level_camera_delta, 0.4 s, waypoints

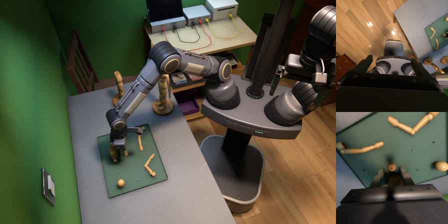R -209 1028 634, 0 100 0, 3 0 -100, 49. L 357 541 507, 0 100 0, -94 0 35, 110. Base. Camera 1088, 0 77 64, 100 1 0

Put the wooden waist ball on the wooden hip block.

R501541502500487500500 L500500500500500500500 B500500500
